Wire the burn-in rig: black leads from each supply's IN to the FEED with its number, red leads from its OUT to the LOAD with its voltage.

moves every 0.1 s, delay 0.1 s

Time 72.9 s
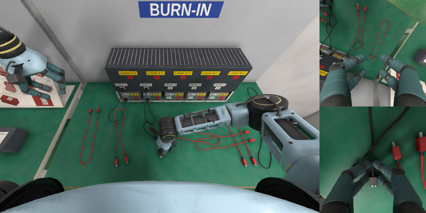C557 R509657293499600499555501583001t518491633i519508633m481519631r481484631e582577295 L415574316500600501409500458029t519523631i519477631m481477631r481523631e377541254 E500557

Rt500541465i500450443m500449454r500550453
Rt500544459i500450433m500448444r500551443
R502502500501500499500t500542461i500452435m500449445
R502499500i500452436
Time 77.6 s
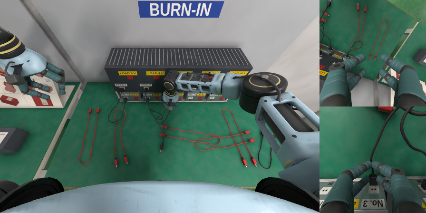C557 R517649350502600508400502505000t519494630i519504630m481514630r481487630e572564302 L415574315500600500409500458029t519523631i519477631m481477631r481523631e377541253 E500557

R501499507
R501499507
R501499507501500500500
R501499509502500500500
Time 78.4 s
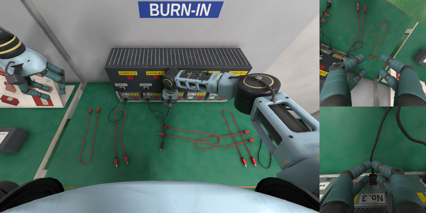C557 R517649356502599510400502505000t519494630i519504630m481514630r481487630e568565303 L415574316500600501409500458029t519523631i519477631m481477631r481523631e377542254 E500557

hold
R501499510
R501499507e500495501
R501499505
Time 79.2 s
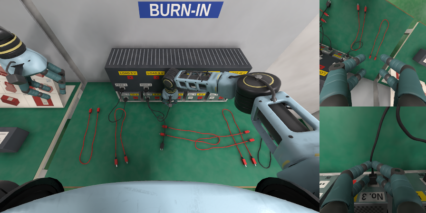C557 R517649356502599512400502505000t519494630i519504630m481514630r481487630e568564303 L415574316500600501409500458029t519523631i519477631m481477631r481523631e377542254 E500557

R501499502
R501499499t500540464i500453438m500450447r500550444
R501499498t500531477i500459459m500456464r500544462
Rt500506494i500486489m500481491r500519490
Rt499486500i500515500m500505500r500494500
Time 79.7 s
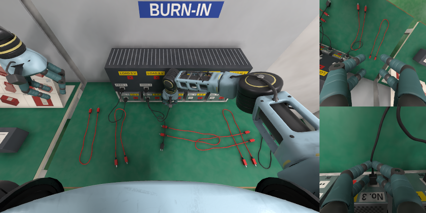C557 R517649355502599513400501505000t519494630i519504630m481515630r481487630e569564302 L415574316500600500409500458029t519523631i519477631m481477631r481523631e377541253 E500557

Rt499483501i500520501m500508501r500490501
Rt500483502i500522501m500509501r500490501
R501500499t500492501i500513501r500493501
Rt500499500i500503500m500502500r500498500
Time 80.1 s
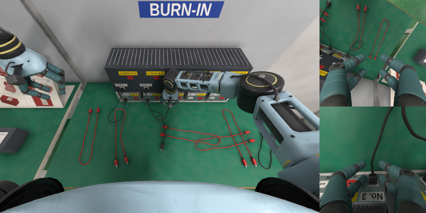C557 R517649355502599513400501505030t518476631i519523631m481522631r481478631e570563302 L415574315500600500409500458029t519523631i519477631m481477631r481523631e377541253 E500557

R501498498t500502500
R500489493m500499500r500501500
R501479486
R501473475500498500500
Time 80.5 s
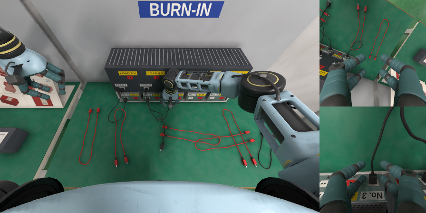C557 R517647354502599513400501505030t518477631i519523631m481523631r481477631e571563302 L415574315500600500409500458029t519523631i519477631m481477631r481523631e377541253 E500557

R501473465500494500500
R499480458499481500500e524483497
R498487457498466500500e520486497
R497494459497454499500
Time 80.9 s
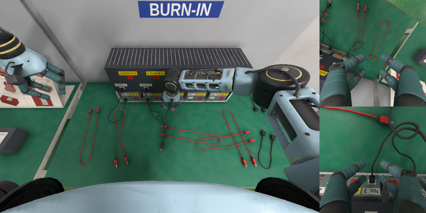C557 R517639343500599514400501493029t518478631i519523631m481523631r481477631e578557302 L415574315500600500409500458029t519523631i519477631m481477631r481523631e377541253 E500557

R496498462497447499500
R495501465497445499500
R495502467497444499500
R495503469497445498500e501496500
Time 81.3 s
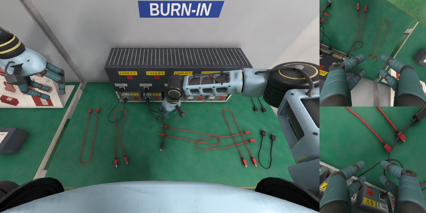C557 R515639331495599509421502439029t518478631i519523631m481523631r481477631e583555300 L415574316500600500409500458029t519523631i519477631m481477631r481523631e377541253 E500557

R495503470498444498500
R494503470499444497500
R494502471499444497500
R494502471499444497500
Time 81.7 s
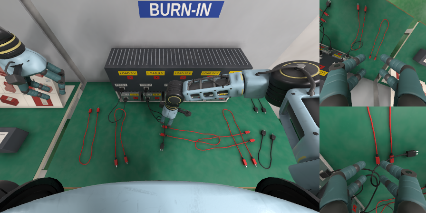C557 R513640322493600504472502404029t518478631i519523631m481523631r481477631e584554300 L415574316500600500409500458029t519523631i519477631m481477631r481523631e377541253 E500557

R494503471499445497500
R494504470500445498500e491498503
R494504469500444498500e488494504
R493505468501444498500
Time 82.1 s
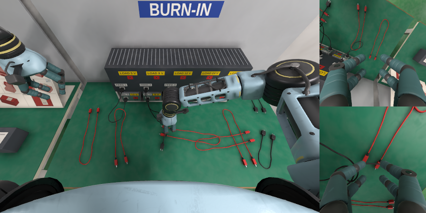C557 R510641312496600500534501406029t518478631i519523631m481523631r481477631e582554301 L415574316500600500409500458029t519523631i519477631m481477631r481523631e377541253 E500557

R493507468501445497500
R493510470502449498500
R494514474502455498500
R496517481501463499500
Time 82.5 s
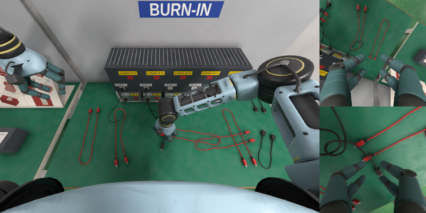C557 R508643302499600499582500442029t518478631i519523631m481523631r481477631e577553302 L415574316500600500409500458029t519523631i519477631m481477631r481523631e377541253 E500557

R498517488501472499500
R499512494500483500500
hold
R501502499
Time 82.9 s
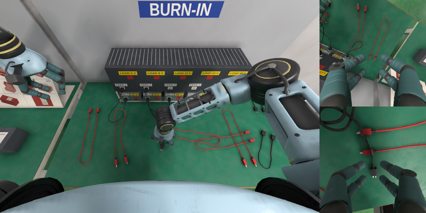C557 R507649299500600500595500470029t518478631i519523631m481523631r481477631e573555303 L415574316500600500409500458029t519523631i519477631m481477631r481523631e377541253 E500557

hold
hold
hold
R502505499
R503511499
